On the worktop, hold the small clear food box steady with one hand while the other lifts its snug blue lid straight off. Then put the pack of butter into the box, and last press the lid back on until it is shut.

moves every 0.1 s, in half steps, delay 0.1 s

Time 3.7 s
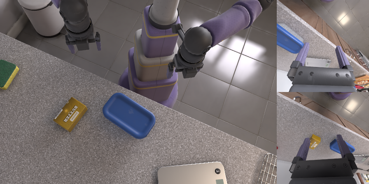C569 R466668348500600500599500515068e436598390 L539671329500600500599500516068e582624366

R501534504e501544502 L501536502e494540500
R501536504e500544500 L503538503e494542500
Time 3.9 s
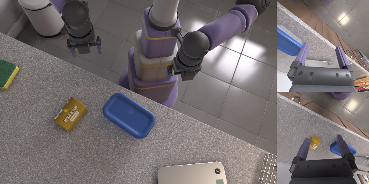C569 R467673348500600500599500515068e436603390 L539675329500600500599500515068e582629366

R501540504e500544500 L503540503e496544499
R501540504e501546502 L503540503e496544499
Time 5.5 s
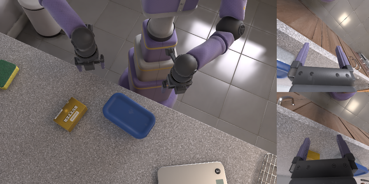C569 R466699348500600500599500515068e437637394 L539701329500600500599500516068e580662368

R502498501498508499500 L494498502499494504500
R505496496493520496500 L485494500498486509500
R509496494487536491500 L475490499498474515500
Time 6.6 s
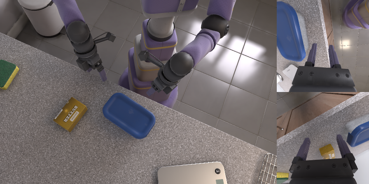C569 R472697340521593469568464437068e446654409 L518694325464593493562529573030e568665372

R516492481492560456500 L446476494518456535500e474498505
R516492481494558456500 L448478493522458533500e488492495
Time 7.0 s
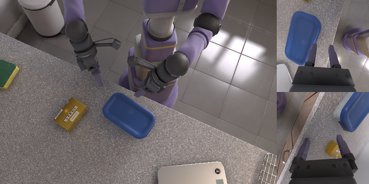C569 R475695336530584455525447419068e455662414 L507689323447584490530530591030e563665373

R516490481500552446500 L448478493526462534500e499490488
R516490483501548444500 L453486494527466532500e492492494
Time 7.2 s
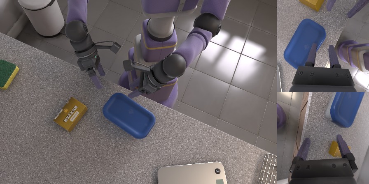C569 R477694333536575445490445417068e460666415 L499686322436576488507522597030e562664371

R514490482503546441500 L459496495524472529500e487494497
R516490481505542441500 L470498498516482522500e489496499
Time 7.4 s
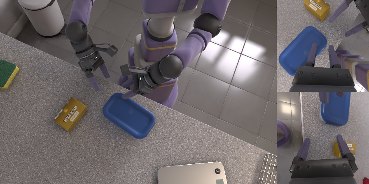C569 R478693331541568439463451421068e465670415 L494685320429569487492511599030e562663371

R516492483505540441500 L484498500510488514500e493496498
R515498486505534443500
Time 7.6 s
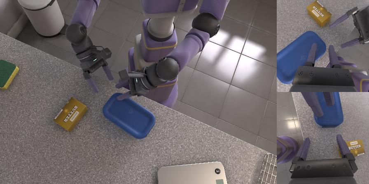C569 R480692328545559433440464428068e470672415 L490685320424563486484503599030e561663371

R511506487506528446500 L501498504
R508508492506520461500 L501498504500500500500
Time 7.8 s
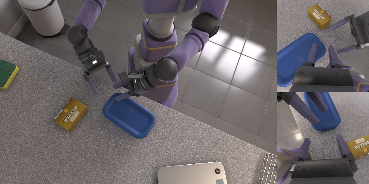C569 R481692326548550428425481437068e475674414 L489685320423562485481500598030e560663371

R505504496504512476500
R504500499501506489500
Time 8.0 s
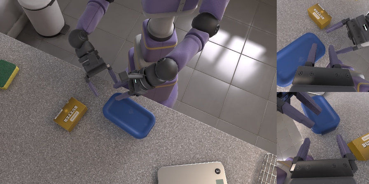C569 R482693325549544425418496443068e478675413 L489685320423562485481500598030e560663371

L503498503
hold
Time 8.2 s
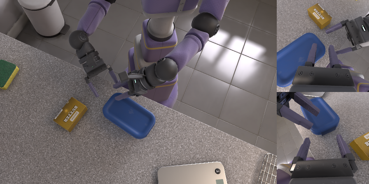C569 R482694325550542424416500445068e479676413 L489685320423562485481500598030e560663371

hold
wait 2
R501498504 L503498503
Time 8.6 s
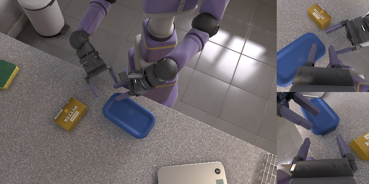C569 R482694325550542424416500445068e479676413 L489685320423562485481500598030e560663371

R504496505 L504496505
hold
hold
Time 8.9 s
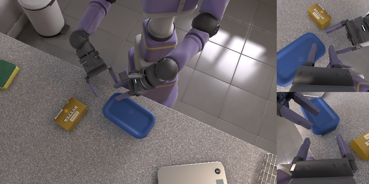C569 R482693325550542424416500445068e479676413 L489685320423562485481500598030e561663371

hold
R504512499 L503498503
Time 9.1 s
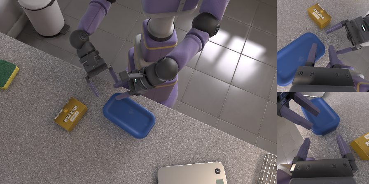C569 R483693325550542424416500445068e479676414 L489685320423562485481500598030e561663371

R508530492
R512548484
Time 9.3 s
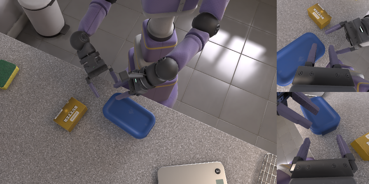C569 R483695324550542424416500445068e480676413 L489685320423562485481500598030e561663371

R516556481
R518542481 L501502502
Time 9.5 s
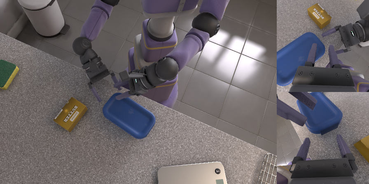C569 R484700323550542424416500445068e481677411 L489685320423562485481500598030e561663371

R518522481 L501508504
R517508479 L502516506
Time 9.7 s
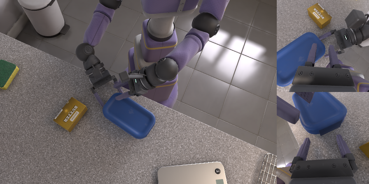C569 R486706320550542424416500445068e482678408 L489685320423562485481500598030e561663371

R518500476 L503524503
R514498482 L503528503
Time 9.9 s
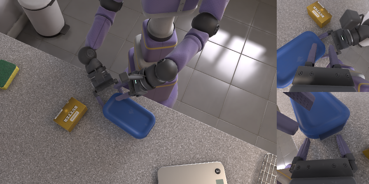C569 R488706317550542424416500445068e483678406 L489688320423562485481500598030e560663372

R509498489 L503526503
R505498496 L501518504
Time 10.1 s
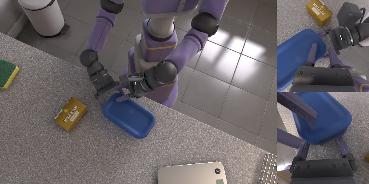C569 R489706315550542424416500445068e484679404 L489691320423562485481500598030e560664372

L501510504
hold
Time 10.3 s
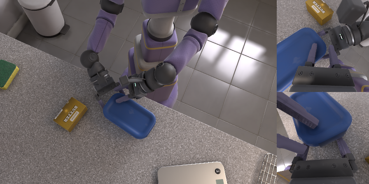C569 R490706314550543424416500445068e484679403 L489692320423561485481500598030e560664372

L503504503
R502498501500500500460 L503504503502500499470
R502498501498500501460
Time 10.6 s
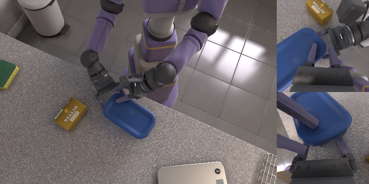C569 R490706314549542424416500445068e484679403 L489693320422561485481501598030e560664373

R502498501498500501460
R501498502500500500460
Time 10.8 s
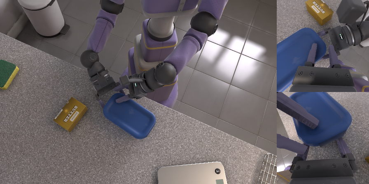C569 R490706314549542424416500445064e484679403 L489693320422561485481500598030e560664372

R501498502500500500490
R501498502500500500490
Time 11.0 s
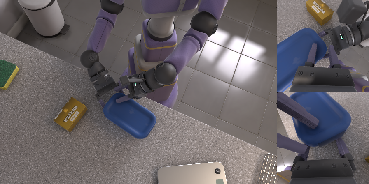C569 R490706314549542424416500445064e484679403 L489693320422561485481500598030e560664372

R501498502500500500490
hold
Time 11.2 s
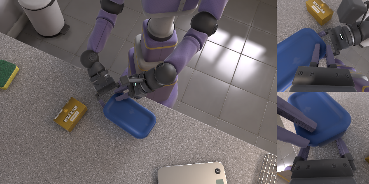C569 R490706314550542424416500445064e484679403 L489693320422561485481500598009e560664372

hold
hold
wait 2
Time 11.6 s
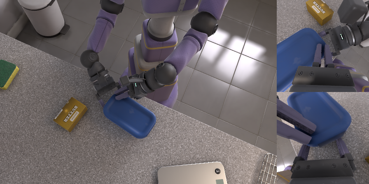C569 R490706314550542424416500445064e484679403 L489693320422561485481500598007e560664372

L502502506
L502498506
L502492506
L504482505
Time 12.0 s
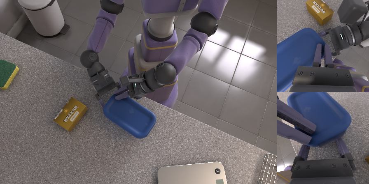C569 R490706314550542424416500445064e484679403 L489693320422561485481500598007e560664372

L504468505500502500500
L504460505
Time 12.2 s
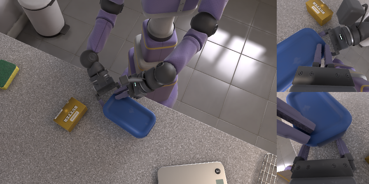C569 R489706314550542424416500445064e484679403 L489691320423562485481500598007e560664372

L503462503
L502468501
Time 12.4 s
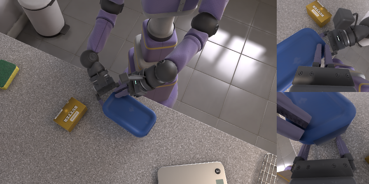C569 R489706314549542424416500445064e484679403 L489687320423562486482500598007e560664372

L502480501
hold
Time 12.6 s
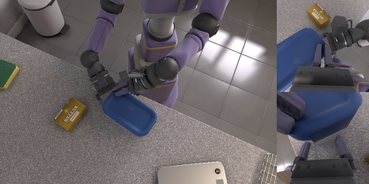C569 R489706314549542424416500445064e484679403 L489684320423562486482500598007e560663371

hold
hold
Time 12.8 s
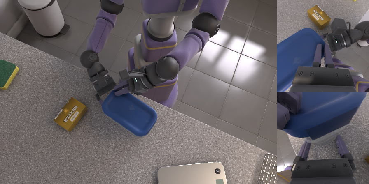C569 R489706314549542424416500445064e484679403 L489683320422562486482500598007e560663371

R503498503500500500510 L513494501
R501498504 L526488497
R494496516 L549482489
